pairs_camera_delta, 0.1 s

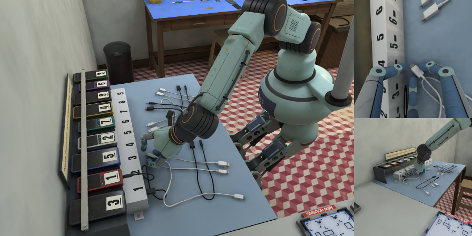R -86 114 854, -57 42 71, 72 67 18, 31, tips 0 -24 146, 20 11 146, -20 12 146. Base. Camera 672, 0 -75 -66

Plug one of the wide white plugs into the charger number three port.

position x=+0 y=+0 z=+0 grip=-4 thumb thumb_x=+0 thumb_y=+0 thumb_z=+0 index index_x=-5 index_y=-2 index_z=+1 middle middle_x=+5 middle_y=-3 middle_z=+1 | base forward=+0 left=+0 turn_left=+0.0
